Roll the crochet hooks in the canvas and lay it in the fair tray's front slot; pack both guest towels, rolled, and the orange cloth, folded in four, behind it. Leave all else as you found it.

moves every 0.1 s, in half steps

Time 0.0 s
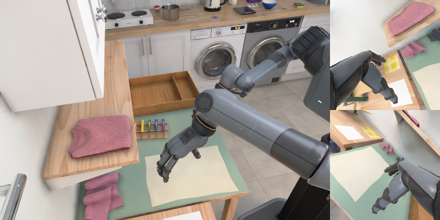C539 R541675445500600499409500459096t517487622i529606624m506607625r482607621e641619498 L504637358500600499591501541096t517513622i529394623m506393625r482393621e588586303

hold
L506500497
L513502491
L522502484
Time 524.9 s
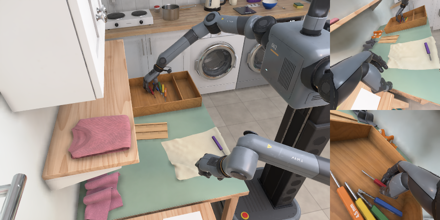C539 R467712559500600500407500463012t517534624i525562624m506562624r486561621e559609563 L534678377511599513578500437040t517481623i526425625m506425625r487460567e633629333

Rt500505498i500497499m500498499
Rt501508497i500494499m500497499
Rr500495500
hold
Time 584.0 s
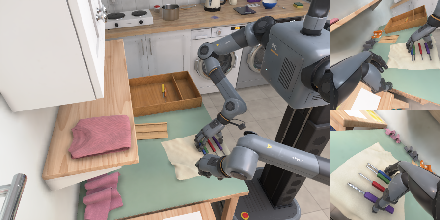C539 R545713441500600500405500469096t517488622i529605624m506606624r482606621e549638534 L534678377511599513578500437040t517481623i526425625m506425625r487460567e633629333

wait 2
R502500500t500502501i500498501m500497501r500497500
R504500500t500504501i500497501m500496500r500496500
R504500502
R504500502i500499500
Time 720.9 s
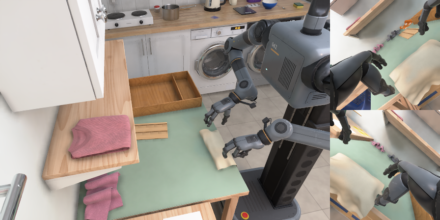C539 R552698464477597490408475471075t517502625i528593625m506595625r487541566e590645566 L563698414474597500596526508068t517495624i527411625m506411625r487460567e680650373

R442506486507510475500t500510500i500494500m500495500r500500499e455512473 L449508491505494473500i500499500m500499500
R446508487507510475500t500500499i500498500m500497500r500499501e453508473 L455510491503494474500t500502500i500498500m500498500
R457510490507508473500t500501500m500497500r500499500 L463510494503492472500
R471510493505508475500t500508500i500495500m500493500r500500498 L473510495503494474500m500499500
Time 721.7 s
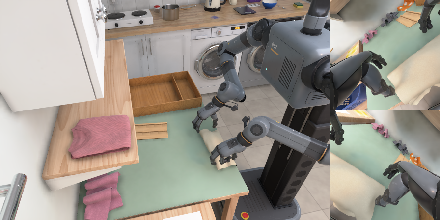C539 R541704462501600497403500477071t517503624i528591624m506591625r487540567e579648558 L554704412500600504599500515072t517497624i528409625m506409625r487460567e658664373

R500516500 L500516500
R500514500 L498514498
R500510500 L500510500
R500506500 L500506500
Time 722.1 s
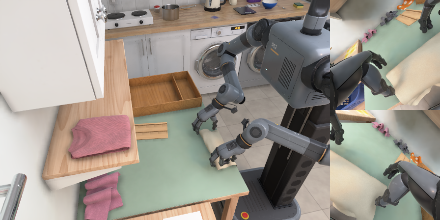C539 R541706461501600497403500477072t517502624i528591624m506591625r487540567e580649558 L553706412500600504599500515072t517497624i528409625m506409625r487460567e658664373

hold
hold
R500500500
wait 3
R500504500 L500504502
R500506500 L500508502
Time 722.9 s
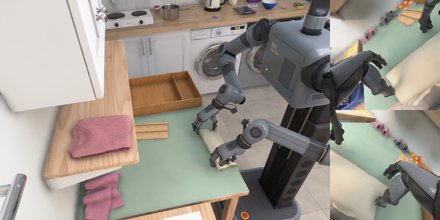C539 R541707461501600497403500477072t517502624i528591624m506591625r487540567e580649558 L553707412500600504599500515072t517497624i528409625m506409625r487460567e658664373

R500510500 L500508502
R500510500502502500500 L500510502
R502510500 L500512504498500500500
R502510500 L500510504
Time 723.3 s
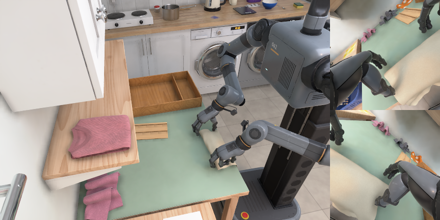C539 R541709461501600498402500478072t517502624i528591624m506591625r487540567e580650557 L553709412500600503599500515072t517497624i528409625m506409625r487460567e658665374

R500512502 L498510502
R500512500 L500512504
R500510500500500502500 L500510504
R500510500e496500498 L500510502
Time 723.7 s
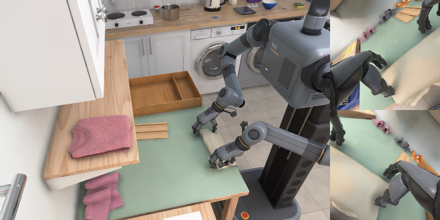C539 R541711462501600498402500478072t517502624i528591624m506591625r487540567e581651557 L553711413500600503599500515072t517497624i528409625m506409625r487460567e658665375

R500510500 L500510502498500500500
R498508500 L500508502
R500506500 L500504502
hold
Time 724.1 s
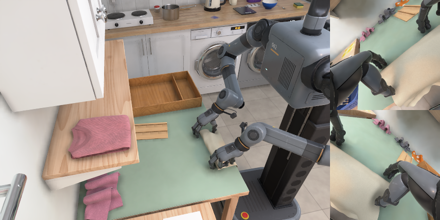C539 R541713462500600498402500478072t517502624i528591624m506591625r487540567e580651556 L553713414499600502599500515072t517497624i528409625m506409625r487460567e658665375

L500500500
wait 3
L500500500
L500502500
R500502500
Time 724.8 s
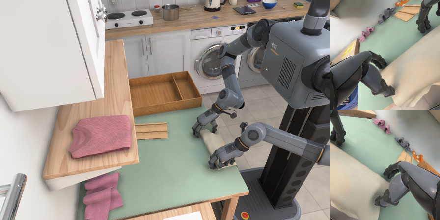C539 R541713462500600498402500478072t517502624i528591624m506591625r487540567e580651556 L553713414499600502599500515072t517497624i528409625m506409625r487460567e658665375

Rt500502500i500498500m500499500 L500502500m500501500
R500502500t500504501i500497501 L500502500t500499500
R500502500t500501500i500498500 L500502500t500491500i500503500m500504500r500500498
R500502500t500503500i500498500m500499500 L500502500t500498500i500502500m500502500r500500499
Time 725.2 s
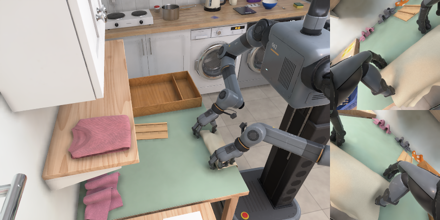C539 R541714462500600498402500478069t517504624i527588625m506591625r487540567e580651556 L553714414499600502599500515069t517495624i528410625m506410625r487460567e658665375

Rt501509500i500496500m500496500r500500498 L500502500t500494500i500503500m500504500
R502502500t501516500i499492500m500492499r500500497 L500504500t500488499i500506500m500508499r500500498
Rt501523498i499488499m500488498r500500497 Lt501482499i499509500m500510499r500500497
R500504500502500500500t500498500i500501500m500498500r500500499 L500502500t501481498i499511500m500511499r500500497
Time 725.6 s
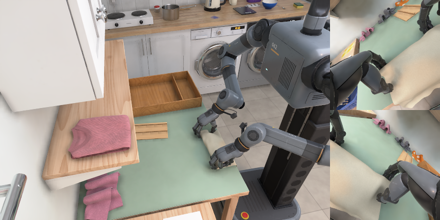C539 R542714462500600498402500478047t517517624i527580624m506582624r487540564e581651556 L553714414499600502599500515050t517484623i527417625m506418624r487460564e658665375

R498502498i500504500r500500503 Lt500508501i500499500m500497501r500500503
Rt500486500r500500503 Lt499516501
Rt500490499 Li501493500
Ri500501500 L502502502t500509499i500498499
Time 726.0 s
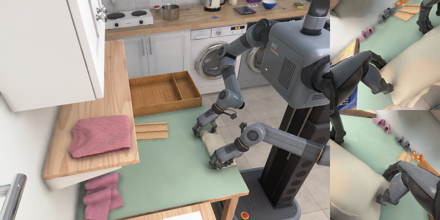C539 R541714461501600499402500478060t517507623i527584624m506584624r487540567e580651556 L553714414499600502599500515057t516490624i527416625m506417625r487460567e658666375

Rt500499500i500498500m500499500 Lt500502499m500501500
Rt500506500m500498500 Lt500497500
Rt500516500i499494500m500494499r500500498 Lt501489500i500503500m500505499r500500498
R500502500t501524498i499490499m500490498r500500497 Lt501482499i499507500m500508499r500500497
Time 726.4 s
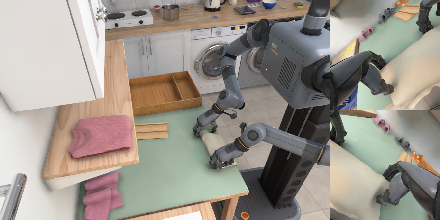C539 R541714461500600499402500478054t517511623i527581624m506582624r487540566e580652556 L553714414499600502599500515056t517489624i527416624m506418624r487460567e658666376

Rt501523497i499489499m500489498r500500497 Lt501480498i499509500m500510499r500500497
Rt500495500i500502500m500501501r500500502 Lt502477495i499513499m500512498r500500497
Rt499484502m500505502 Lt501488498m500509499r500500497
Rt499481502i501508501 Lt500497500i500505500r500500497
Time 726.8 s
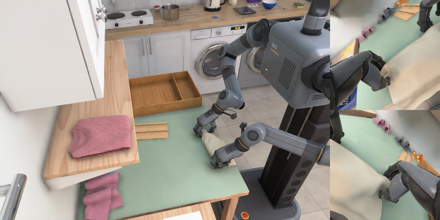C539 R541714461500600499402500478041t517520623i526577624m506578624r487540566e580652556 L553714414500600502599500515018t518465620i526430624m506431622r487460562e658666376

Rt500487501i500503501 L500500500t499504502m500502501r500500497
Rt500491500i500501500 L500502500t499505502m500501501r500500497
Rt500495500 Lt499504501r500499498
Rt500498500 Lt499504501i500501500
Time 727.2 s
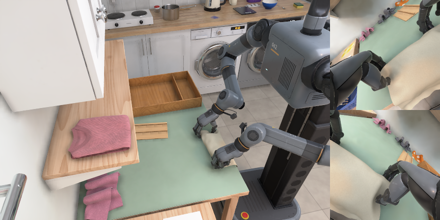C539 R541714461500600499402500478056t516507624i527580625m506579625r487540567e580652556 L553714414499600502599500515020t518468622i526431624m506433623r487459559e658666376

Rt501501500m500501500 Lr500499501
Rt501503500 Lt500504501r500500502
R500500500t501504500 Li500499501m500500501r500500503
Rt501505500 Lt500504501r500501503
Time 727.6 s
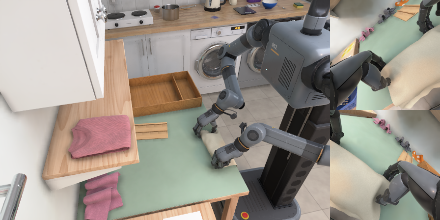C539 R541714461500600499402500478055t517508624i527580624m506580624r487540567e580652556 L553714414499600502599500515021t517470622i526431624m506433624r487459560e658666376

Rt500505500 Lr500501503
R500502500t500504500
Rt500502500i500499500m500499500 Li500501500r500500502
Rt500502500 L500502500t500503501i500499500m500499500
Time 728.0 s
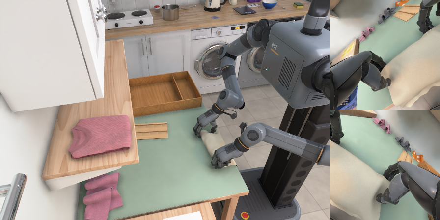C539 R541714461500600499402500478052t517512624i527580624m506580625r487540567e580652556 L553714414499600502599500515022t517471623i526431625m506434624r487460564e658666376

Rt500512499i500494500m500494499r500500498 Lt500508501i500496500m500494500r500500502
Rt501522497i499490499m500490498r500500497 Lt500512501i501492500m500490500r500500502
Rt502527495i499487498m500488497r500500497 Lt500512501i501493500m500491500r500500502
R500500500t501517496i499490498m500490498r500500497 L502502500t499510500
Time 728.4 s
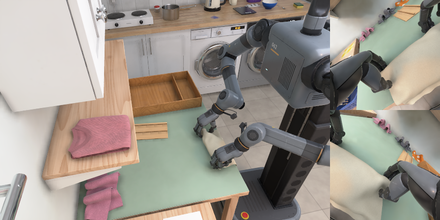C539 R541714461501600499402500478029t517526622i526572624m506572623r487540565e580652556 L553714414499600502599500515036t517478623i526425625m506426624r487460566e658666376

Rt500504500i500495500m500495500r500500497 Lt499508500
R500500500t500496502m500498501r500500497 Lm500499500
R500502500t500494502r500500497 Lt500504500
Rt500495502i500499501m500500502r500500497
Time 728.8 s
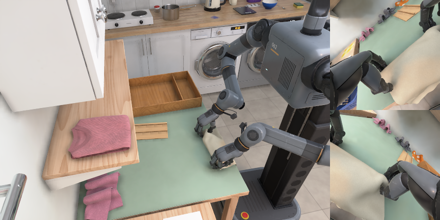C539 R541714461500600499402500478016t518533622i525566624m506565623r487540560e580652556 L553714414500600502599500515047t516486623i526423625m506423624r487460567e658666376

R500502500t499496501m500500501r500501498 Lt500501500
R500504500r500502500
R500504500m500499500r500501502 Li500502500m500501500
R500502500t500497501i500501500m500501500 Lt500498500i500501500
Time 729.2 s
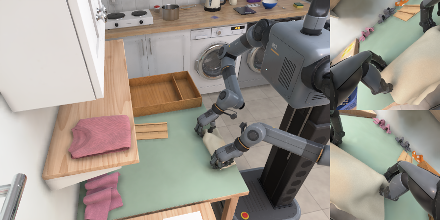C539 R541714461500600498402500478018t517531622i525565624m506565624r487542559e580652556 L553714414500600502599500515047t516487623i526423625m506423624r487460567e658666376

Rt500492501i501506500m500505500r500499504 Lt501490499i500505499m500504499r500500499
Rt500489501i501509500m500509500r500499505 Lt501481497i499509498m500508498r500500497
Rt500489501i501509500m500508501r500499505 Lt502477496i499511498m500510498
Rt500490501m500505501 Lt501485497m500508499r500500497
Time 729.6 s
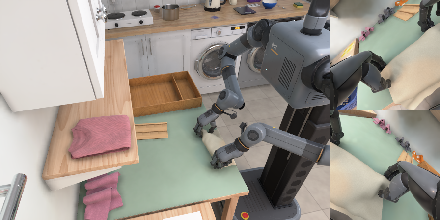C539 R541714461500600499402500478034t517523623i526573624m506573624r487540565e580652556 L553714414500600502599500515022t518470621i525432623m506430623r487459564e658666376

R502502500t499492500r500500502 Lt500496500i500503500r500500497
Rt499493500m500501500 Lt499503502i500501501m500501501r500500497
L500500502t499505502r500500497
Rt500497501 L500502502t500505502m500500501r500500497
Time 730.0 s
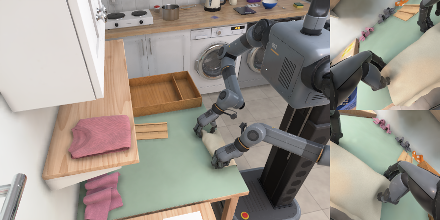C539 R541714461500600499402500478043t516515623i526576624m506575625r487540567e580652556 L553714414499600502599500515016t517467622i525435624m506434623r487459560e658666376

Rt500499501 Lr500499498
Rt500500501 Lt500504501r500499500
R500502500m500499500 L500504500r500500502
Rt501502500 Lt500504501i500499501m500499501r500500503
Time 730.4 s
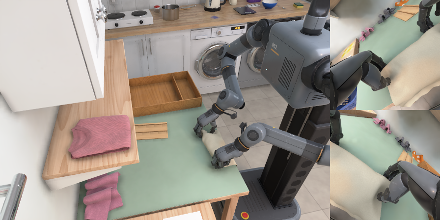C539 R541714461501600499402500478043t516516624i526576624m506575625r487540567e580652556 L553714414499600502599500515018t517469622i525435624m506434624r487459559e658666376

Rt501511498i500496500m500495499r500500499 L500502500t500507501i500495501m500496501r500501504
Rt502521496i499491499m500491498r500500497 Lt500510501i501493500m500494500r500501505
R498500500t502526494i499487498m500488497 Li501493500m500493500r500501505
Rt501517496r500500497 Lt499508501
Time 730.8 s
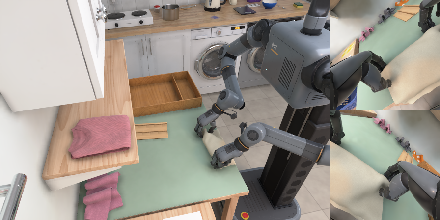C539 R541714461501600499402500478016t518534621i525567623m506566623r487540564e580652556 L553714414499600502599500515031t517476623i526429624m506429624r487460565e658666376

R500500500t500504499m500495499r500500497 L502502500t499506501
R500502500t500496502i500499501m500499501r500500497 L502502500t500506501
Rt500494503i500500501r500500497
R500502500t499494503i500501501m500501502r500500497
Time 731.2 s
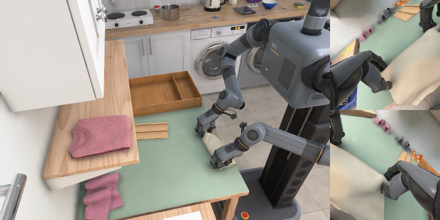C539 R541714461500600499402500478010t518536621i525563624m506562623r487540561e580652556 L553714414499600502599500515037t517481624i526427624m506426624r487460567e658666376

Ri500500501m500500501r500501498 L500502500
Lt500502500
Ri500499500m500499500r500501501 Lt499500500i500501500m500501500
Rt500497501i500501500m500500501r500500502 Lt500497500
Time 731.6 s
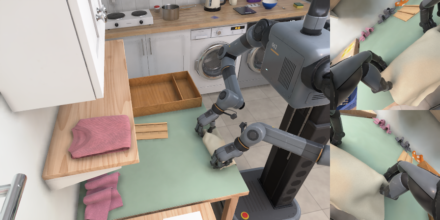C539 R541714461500600499402500478013t517533623i525563625m506562624r487541559e580652556 L553714414500600502599500515038t517481624i526427624m506426624r487460567e658666376

Rt500494501i500504500m500504501r500499505 Lt501486498i500505499m500505499r500499498
Rt500491500i501506500m500507500r500499506 Lt502477494i499510498m500509497r500500497
Rt500491501i501506500m500507500r500499505 Lt502475493i499512498m500511497r500500497
Rt500491501r500500503 Lt501487496r500500497
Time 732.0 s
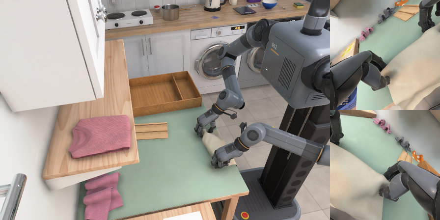C539 R541714461500600499402500478025t517527623i526569624m506569624r487540565e580652556 L553714414500600502599500515008t518461619i525437623m506435622r487460564e658666376

Rt500493501 Lt500500501i500502500m500502501r500500497
Rt500494500m500501500 Lt499506503i500499501r500500497
R502502500t500495500 L500502500t499507503m500499502r500500497
Lt499506502i500499501
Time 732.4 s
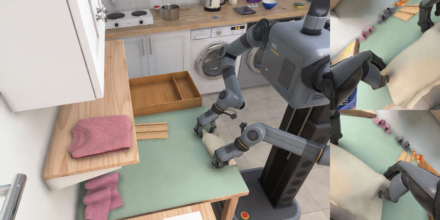C539 R541714461500600499402500478033t517522623i526571624m506571625r487540567e580652556 L553714414499600502599500515008t517462621i525438623m506437623r487460560e658666376

L500502500t500504502r500499498
Rt500501500m500499500 Lt500504502r500499500
Rt500507499i500497499m500497499r500500499 Lr500499501
Rt501511498i500495499m500495498r500500497 Lr500500503
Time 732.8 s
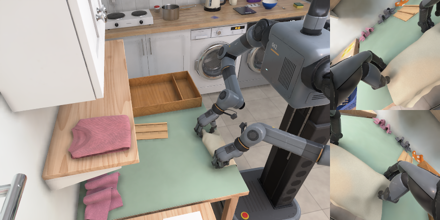C539 R542714461500600499402500478031t517522623i526570624m506570624r487540566e580652556 L553714414499600502599500515011t517465622i525438624m506437624r487459559e658666376

Rt501513498i500494499m500495498
Rt502517496i499492499m500492498r500500497 Lt500504501i500499501m500499501r500501503
Rt501515496i499492498m500492498r500500497 Lt500507501i500496501m500497501r500501503
Rt500508498i500495499m500495499r500500497 L502502500t500509501i501495500m500495500r500501504
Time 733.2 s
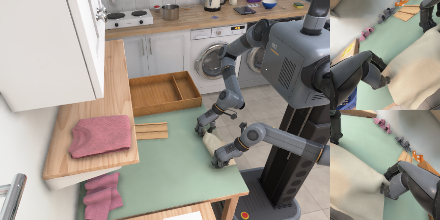C539 R541714461500600499402500478006t518539620i525562623m506561622r487540562e581652556 L553714414499600502599500515013t517467623i525437625m506436624r487460563e658666376

R500502500t500499501i500498500m500499501r500500497 Lt500509501i501494500m500495500r500500504
Rt500496502i500499501r500500497 L500502500t500507501
R500502500t499494502i500500501m500501501 Lt500506500
Rt499495502m500500501r500501498 Lt499505500
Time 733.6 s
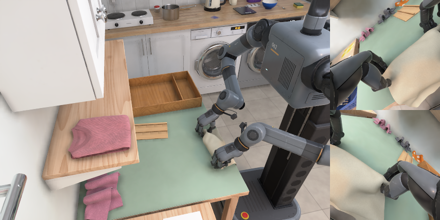C539 R541714461500600499402500478008t518537621i525561624m506561623r487541559e581652556 L553714414499600502599500515026t517474623i526431625m506431624r487460567e658666376

Rr500502500 Lt500501500i500501500m500501500
Rt500497501m500501501r500501501 Lt500497500
Rt500495502i500503501m500503501r500499505 Lt500501500m500500501
Rt500493502i500504501m500505501r500498507 Lt500499500i500501500m500501500
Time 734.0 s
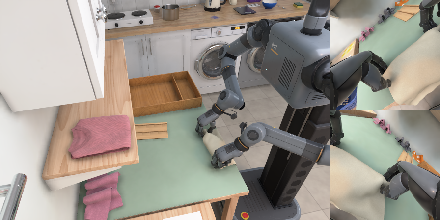C539 R541714461500600499402500478011t517534622i525562624m506562624r487541560e581652556 L553714414500600502599500515026t517474623i525432625m506432625r487460567e658666376

Rt500493501i500504500r500499507 Lt501489498i500506499m500506498r500500498
Rt500493501 L500500500t502480494i499510497m500510496r500500497
Rt500493501m500501500 L500500500t502478493i499511497m500510496r500500497
R500502500 Lt501492498i500504499m500504499r500500497
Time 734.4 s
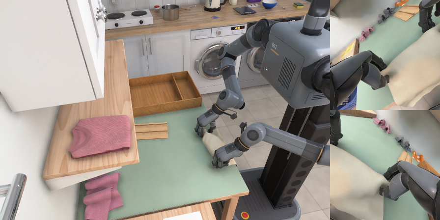C539 R541714461500600499402500478020t517529623i525566624m506566625r487540567e580652556 L553714414500600502599500515001t518458619i525441622m506441621r487460564e658666376

Rt499494501 L500502500t499504502i500499501m500499501r500500497
Lt499507503m500498502r500500497
L500502500t499507503i500499501r500500497
R502502502 L500502500t500505502i500499501r500500497
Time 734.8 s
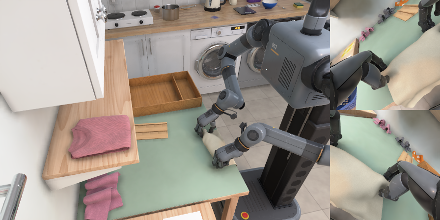C539 R541714461500600499402500478023t517526624i525566624m506566625r487540567e580652556 L553714414499600502599500515007t517463621i525440623m506439623r487460560e658666376

Lr500499499
L500504500t500504501m500500501r500499501
Rt500501500m500499500 Lr500500502
Rt500503499 L500502500m500499500r500500502
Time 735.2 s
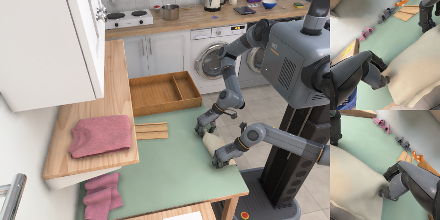C539 R542714461500600499402500478024t516526624i525566624m506566625r487540567e581652556 L553714414499600502599501515009t517465622i525440624m506439624r487459560e658666376

Rt501513497i500496499m500494498r500500498 Lt500504502i500498501m500498501r500501504
Rt502522494i499491498m500491496r500500497 Lt499505502i500497501m500497501r500501505
R498500498t503524492i499489497m500489495r500500497 Lt500503501i500499500m500500501r500501505
Ri499491498m500492497r500500497 Lt500499500i500502500m500502500r500500502
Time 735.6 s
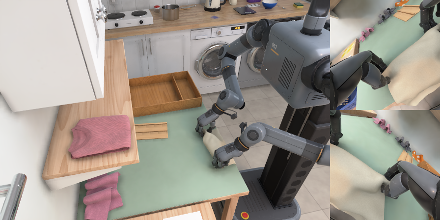C539 R542714461500600499402500478003t518540620i525561623m506559622r487540564e581652556 L553714414499600502599500515013t517467623i525438625m506437625r487460566e658666376

Rt502514495i499492498m500493498r500500497 L502502500t500495499i500505499m500504499r500499498
R500502500t502513495r500500497 Lt500496499i500503499m500503499r500500497
Rt501512496r500500497 L500502500t500498500r500500497
Rt501508498i500494499m500495499r500500497 Lt500501500r500500497
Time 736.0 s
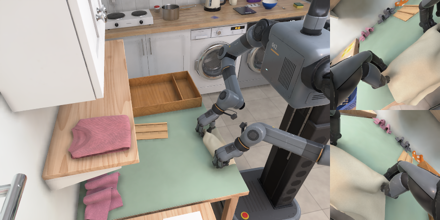C539 R541714461500600499402500478002t517540621i525560624m506558622r487540560e581652556 L553714414499600502599500515006t517463622i525441624m506441624r487460563e658666376

R500502500t501505498i500495499m500496499 Lr500499498
Rt501510496i499493498m500494498r500501498 Lt500496499i500502500m500502499
Rt501509497m500494498 Lt501491497i500505499m500504498r500499499
Rr500501499 Lt501488496i500506498m500505498r500499498
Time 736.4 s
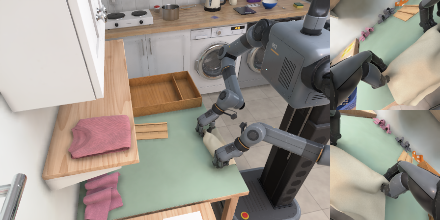C539 R541714461500600499402500478002t517540621i525560624m506558623r487541558e581652556 L553714414500600502599500515002t517461622i524443623m506442623r487459561e658666376

Rt501508497i500494498m500495498r500501499 Lt501492497i500504499r500500497
Rt501508498i500495499m500496499r500501499 Lt501494498m500502499r500499497
Rt501507498r500501499 L500502500t501496499i500503500m500502500
Rt501506498i500496499m500497499 Lt500497499i500502499m500501500r500499498
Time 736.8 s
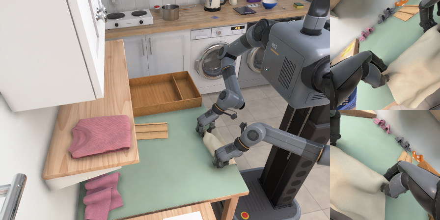C539 R541714461500600499402500478003t517539622i525560624m506557624r486543557e581652556 L553714414499600502599500515000t517460621i524444624m506443623r487458558e658666376

R500502500t500505499 Lt500498500i500501500
Rt500503499i500497499m500498499 Lt500500501m500500501
L500502500r500500501
Rt501510497i500494498m500495498r500500501 Lt501494498i500503499m500503499r500501502
Rt502517493i499490496m500491496 Lt501489496i499506498m500506497
